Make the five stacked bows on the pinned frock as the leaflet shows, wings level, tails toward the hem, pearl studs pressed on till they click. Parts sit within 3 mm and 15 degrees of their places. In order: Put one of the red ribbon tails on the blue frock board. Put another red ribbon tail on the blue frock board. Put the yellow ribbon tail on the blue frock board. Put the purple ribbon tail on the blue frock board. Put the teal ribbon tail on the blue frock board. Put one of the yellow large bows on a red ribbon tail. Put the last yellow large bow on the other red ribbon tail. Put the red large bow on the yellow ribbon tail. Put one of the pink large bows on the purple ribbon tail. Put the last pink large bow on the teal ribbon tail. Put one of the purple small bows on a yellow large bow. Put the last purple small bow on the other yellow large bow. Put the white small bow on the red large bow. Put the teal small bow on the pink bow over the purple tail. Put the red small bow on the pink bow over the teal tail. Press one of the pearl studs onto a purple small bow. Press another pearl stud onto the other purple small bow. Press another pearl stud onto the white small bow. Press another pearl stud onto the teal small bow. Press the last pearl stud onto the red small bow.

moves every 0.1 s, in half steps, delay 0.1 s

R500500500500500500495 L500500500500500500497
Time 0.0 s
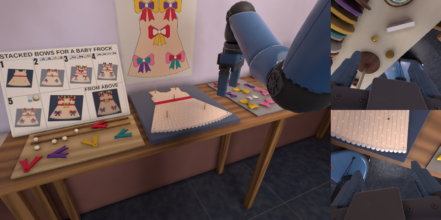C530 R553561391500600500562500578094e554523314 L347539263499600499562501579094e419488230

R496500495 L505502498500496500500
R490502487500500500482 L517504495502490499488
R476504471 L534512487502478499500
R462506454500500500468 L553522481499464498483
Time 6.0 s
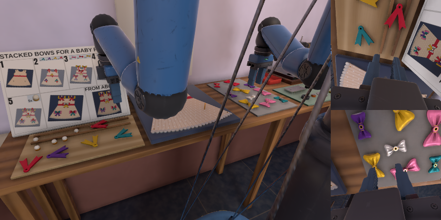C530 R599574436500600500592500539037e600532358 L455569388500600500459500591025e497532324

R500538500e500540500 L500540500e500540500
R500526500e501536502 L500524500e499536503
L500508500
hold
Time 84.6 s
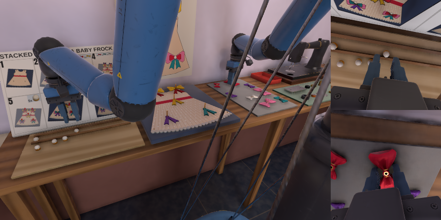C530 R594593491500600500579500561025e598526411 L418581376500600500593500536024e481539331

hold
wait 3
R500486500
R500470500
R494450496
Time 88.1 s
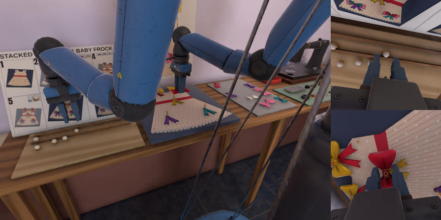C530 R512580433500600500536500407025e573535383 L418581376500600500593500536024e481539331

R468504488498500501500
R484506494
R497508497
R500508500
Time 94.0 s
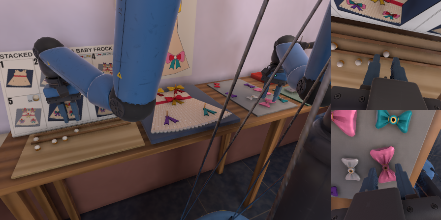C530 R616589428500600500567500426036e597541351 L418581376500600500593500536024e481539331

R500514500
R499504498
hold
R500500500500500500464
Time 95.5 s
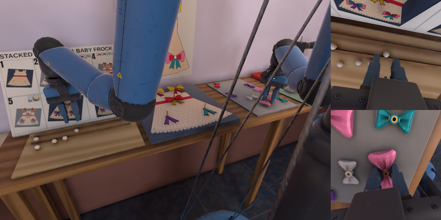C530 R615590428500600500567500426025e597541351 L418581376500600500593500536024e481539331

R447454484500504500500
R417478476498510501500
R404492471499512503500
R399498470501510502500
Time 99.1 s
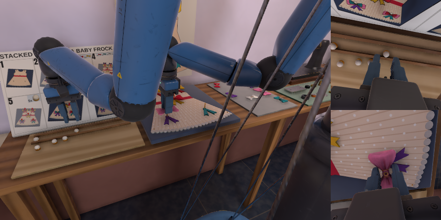C530 R500583394500600500536500407025e574538369 L418581376500600500593500536024e481539331

R500522500
R500522500
R500516500
R500510500
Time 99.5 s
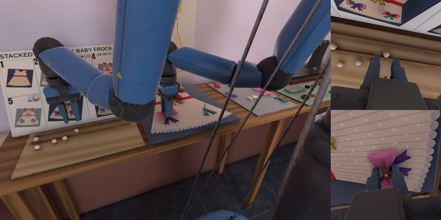C530 R500587394500600500536500407024e575538369 L418581376500600500593500536024e481539331

R500504500
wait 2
R502500499500500500515
R502500499500500500509
R500500500
hold
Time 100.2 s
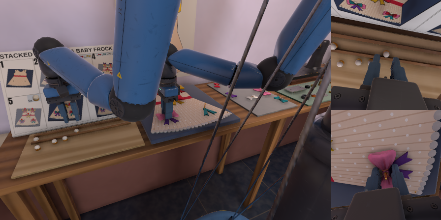C530 R500589394500600500536500407024e575538369 L418581376500600500593500536024e481539331

hold
hold
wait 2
R500486500
R503472501
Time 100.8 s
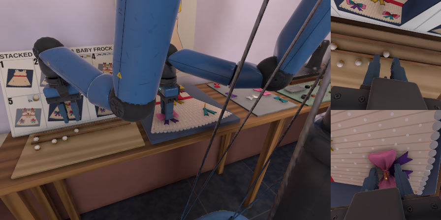C530 R500588394500600500536500407033e575538369 L418581376500600500593500536024e481539331

R511460506500496500500
R527454512500492500500
R554470528500482500500
R578490542499472498500
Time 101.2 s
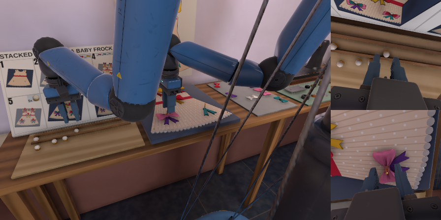C530 R502580396499600500539500408033e576538369 L417581376500600500593500536024e481539331

R591500547499468498500
R591500547502468499504
R591500547502468499500
R589500548500468500500
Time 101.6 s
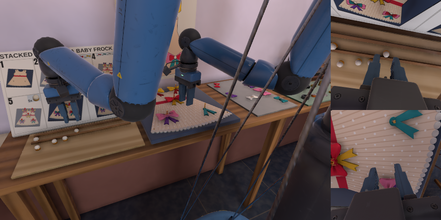C530 R524579407499600500562500421033e591541366 L418581376500600500593500536024e481539331

R589502548499470498500
R591502547501470497500
R592500549502468499500
R590500550502468499500
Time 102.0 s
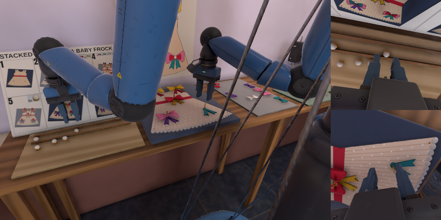C530 R541579416500600499577500436037e597541363 L417581376500600500593500536024e481539331

R589500548502468499500
R591500547501468497503
R592502549501468497500
R590502550502468499500
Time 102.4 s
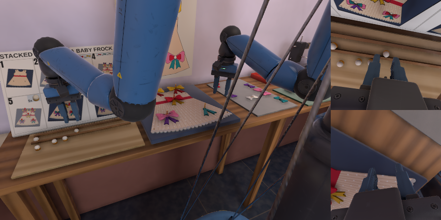C530 R564579428499600499591500459037e600542360 L418581376500600500593500536024e481539331

R590500550502468499500
R592500549501468497503
R592502549501468497496
R591504552501470497500
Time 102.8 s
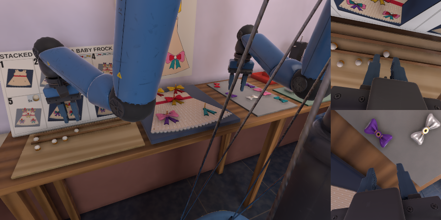C530 R581579437499600499598501480041e599542362 L418581376500600500593500536024e481539331

R591504552501470497500
R592504549501468497505
R592504549502468499500
R589504548502470499500
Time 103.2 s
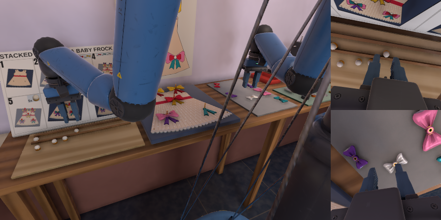C530 R604580449499600500600501507036e601541373 L418581376500600500593500536024e481539331

R584504546501472497500
R575502541501474497500
R552502529499482498500
R531500517499490498500
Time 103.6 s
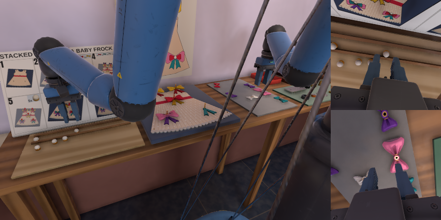C530 R620581457499600500597500526036e604539381 L418581376500600500593500536024e481539331

R515498509
R503500503502498499500
R500500500
hold
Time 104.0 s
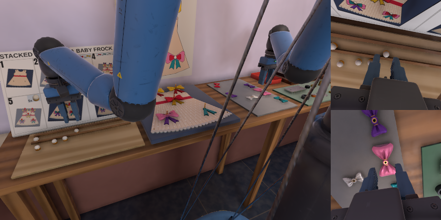C530 R624581460500600500595500530036e605538384 L418581376500600500593500536024e481539331

R500502500
R500512500
R499524498
R499538498
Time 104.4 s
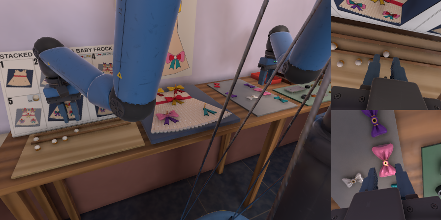C530 R624583460500600500595500531036e605539383 L418581376500600500593500536024e481539331

R499544498
R499538498
R500528500
R500516500
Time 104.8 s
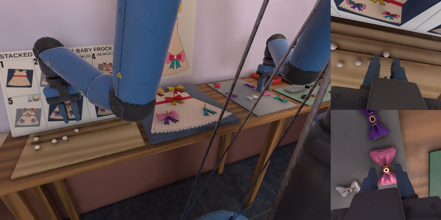C530 R624591459500600500595500530036e605539382 L418581376500600500593500536024e481539331

hold
hold
R500498500500500500464
hold
hold
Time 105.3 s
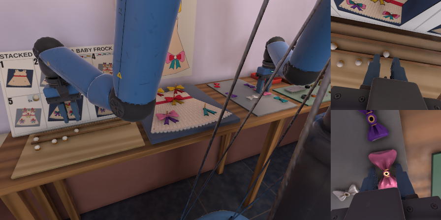C530 R624593459500600500595500530036e605539382 L418581376500600500593500536024e481539331

hold
hold
hold
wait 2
R500488500
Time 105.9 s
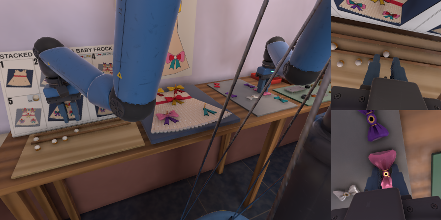C530 R624593459500600500595500531024e605539382 L418581376500600500593500536024e481539331

R500474500
R497454499
R489440494500502500500
R466450478500518500500
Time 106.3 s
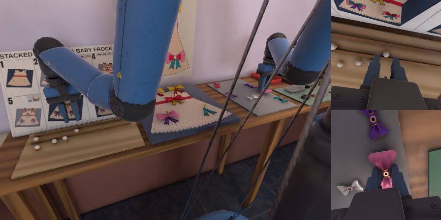C530 R624587459500600500595500530024e605539382 L418581376500600500593500536024e481539331

R444472463498536501500
R427490454498546501500
R418498449500548500500
R415500448500550500500
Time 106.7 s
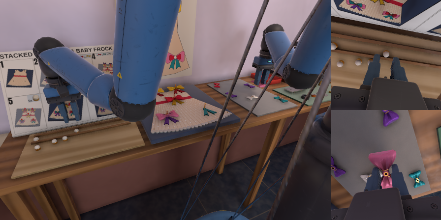C530 R612580452500600500600500507024e602540375 L418581376500600500593500536024e481539331

R415500448499550503500
R417500447499550503500
R417500447501550502500
R415500448501552502500
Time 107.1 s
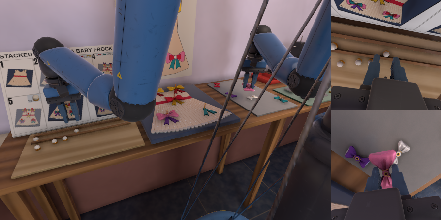C530 R591580439501600500594499465024e600542361 L418581376500600500593500536024e481539331

R415500448499554503500
R415500448499550503500
R415500448498546501500
R415500448498546501500
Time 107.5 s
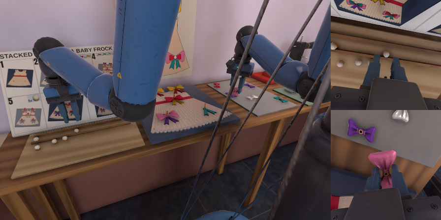C530 R575579429501600500576500435024e601541356 L418581376500600500593500536024e481539331

R416498450501548502500
R425498455501544502500
R436500460499538503500
R455500472499526503500
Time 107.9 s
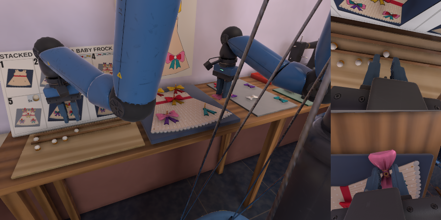C530 R557579418501600501549500413024e603541356 L418581376500600500593500536024e481539331

R471500484499516503500
R486500493
R497500497500502500500
hold
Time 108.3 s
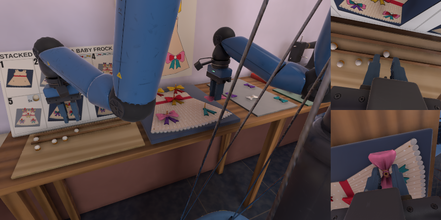C530 R550579414500600500536500407024e603541357 L418581376500600500593500536024e481539331

hold
R492502497
R482504493
R468504488
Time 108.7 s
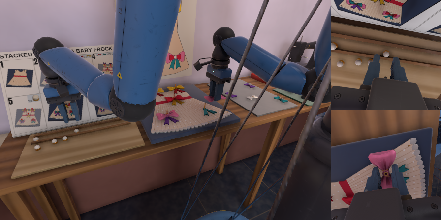C530 R549579413500600500536500407024e602541358 L418581376500600500593500536024e481539331

R458504484
R460504485
R471506489
R484506494
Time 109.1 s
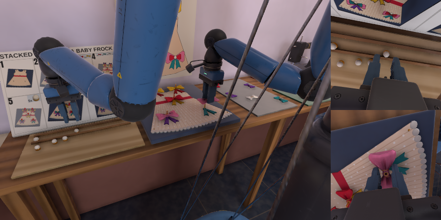C530 R541580410500600500536500407024e600542360 L418581376500600500593500536024e481539331

R497508497
R500508500
R500508500
R500512500
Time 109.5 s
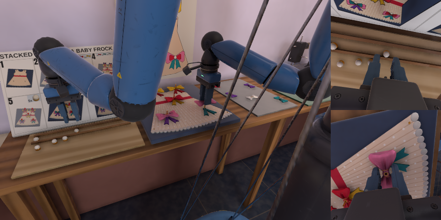C530 R539582410500600500536500407024e600542361 L418581376500600500593500536024e481539331

R502516499
R500520500
R500522500
R500516500
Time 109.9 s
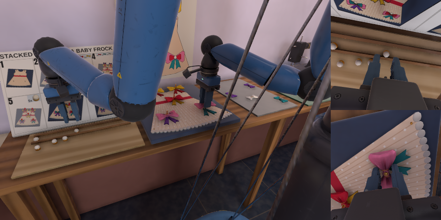C530 R539586410500600500536500407024e600542360 L418581376500600500593500536024e481539331

R500510500
hold
hold
R500500500
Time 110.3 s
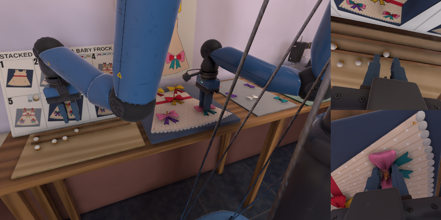C530 R539588410500600500536500407024e601542360 L418581376500600500593500536024e481539331

R500500500500500500514
R500500500500500500510
hold
hold
hold
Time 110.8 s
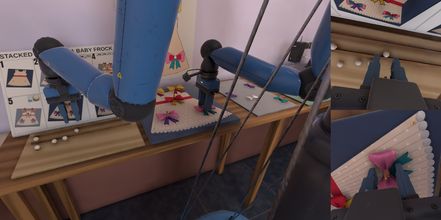C530 R539589410500600500536500407038e601542360 L418581376500600500593500536024e481539331

hold
hold
R500500500500500500506
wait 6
R500488500
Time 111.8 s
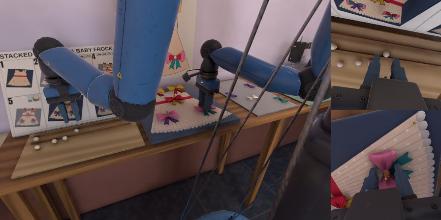C530 R539589410500600500536500407034e600542360 L418581376500600500593500536024e481539331

R503474501500498500500
R507460506500494500500
R512454512500486500500
R531468530500466500500
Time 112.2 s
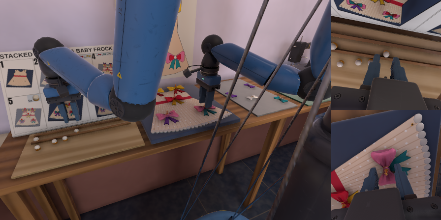C530 R540582411500600500539500408034e600542361 L418581376500600500593500536024e481539331

R550490548500444500504
R561500558499434498500
R563500562499430498500
R563500562500428500500
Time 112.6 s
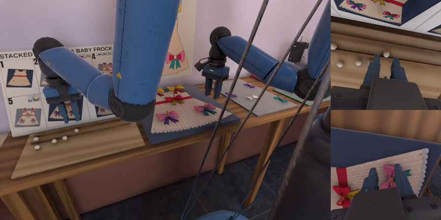C530 R550579420500600500569500428038e599542361 L418581376500600500593500536024e481539331

R562500560502430499500
R558502557502432499500
R556504556502432499500
R559504559501432497503
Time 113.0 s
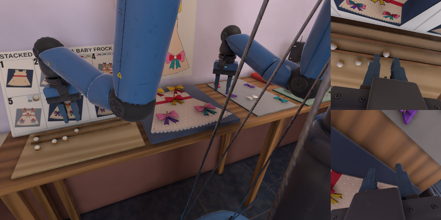C530 R565579435499600500598501480038e597541366 L418581376500600500593500536024e481539331

R563506564501434497500
R558508557502440499500
R550506548502448499500
R534504533501462497496
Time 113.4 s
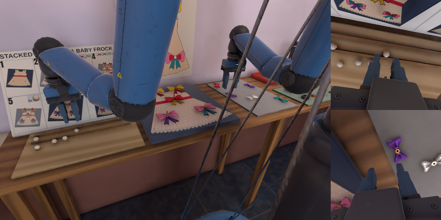C530 R576581446499600500597501523041e597541371 L418581376500600500593500536024e481539331

R519502518499478498500
R508500508500490500500
hold
R500500500
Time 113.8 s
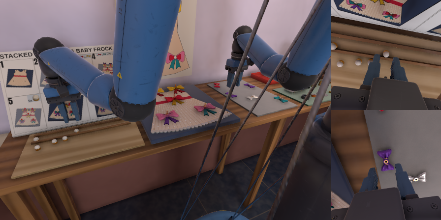C530 R581581451500600500591500542037e597540375 L418581376500600500593500536024e481539331

hold
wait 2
R500512500
R500526500500502500500
R500538500500504500500
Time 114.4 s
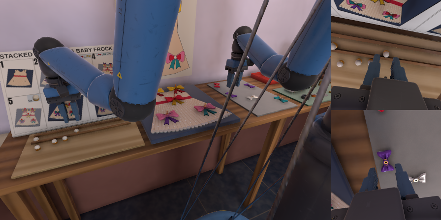C530 R581582451500600500591500542037e597540375 L418581376500600500593500536024e481539331

R500544500
R500540500500502500500
R500528500
R500514500
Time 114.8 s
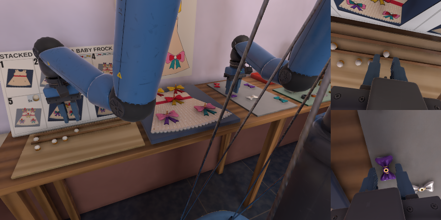C530 R581592451500600499592500540037e597541373 L418581376500600500593500536024e481539331

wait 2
R502500499500500500463
hold
R500500500
hold
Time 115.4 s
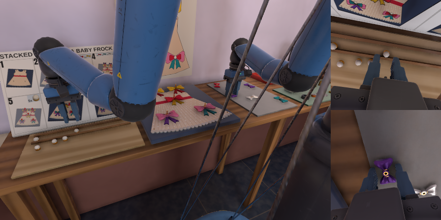C530 R581593451500600500592500540037e597541373 L418581376500600500593500536024e481539331

hold
hold
hold
hold
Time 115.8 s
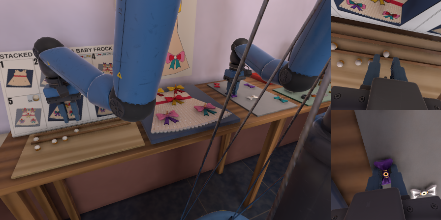C530 R581593451500600500592500540021e597541373 L418581376500600500593500536024e481539331

R500498500500500500516
hold
hold
hold
hold
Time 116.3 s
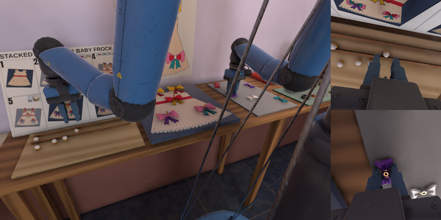C530 R581593451500600499592500540028e597541373 L418581376500600500593500536024e481539331

hold
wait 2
R500490500
R500478500
R500460500
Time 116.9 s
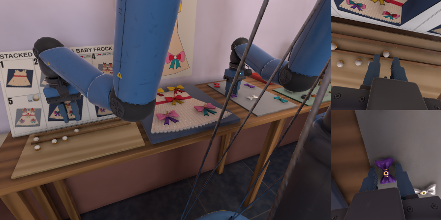C530 R581592451500600500592500540037e597541374 L418581376500600500593500536024e481539331

R500448500
R500456500
R500472500
R500486500
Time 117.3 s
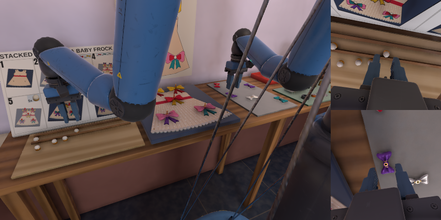C530 R581583451500600500592500540037e597540375 L418581376500600500593500536024e481539331

R501496497500500500500
hold
R500500500
hold
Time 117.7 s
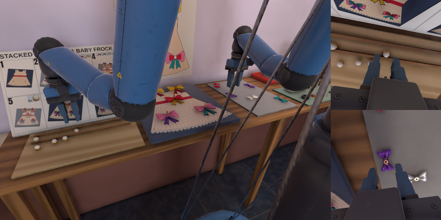C530 R581581451500600500592500540037e597540375 L418581376500600500593500536024e481539331

hold
R500512500
R500526500
R501538497
R502544499
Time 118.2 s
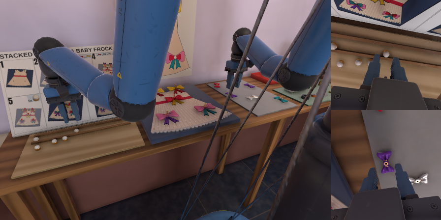C530 R581585451500600500592500540037e597541374 L418581376500600500593500536024e481539331

R500540500
R500530500
R500516500
hold
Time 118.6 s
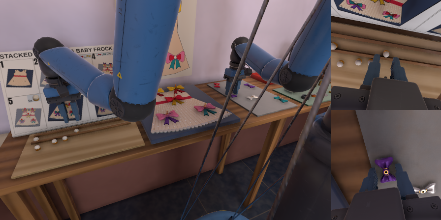C530 R581593451500600500592500540037e597541373 L418581376500600500593500536024e481539331

hold
R500498500500502500463
hold
hold
hold
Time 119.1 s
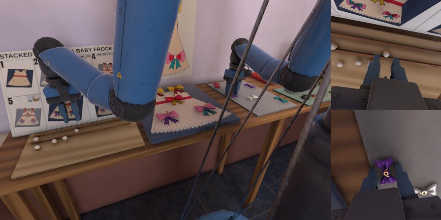C530 R581593451500600500592500539028e597541373 L418581376500600500593500536024e481539331

hold
hold
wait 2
R500488500
R500472500
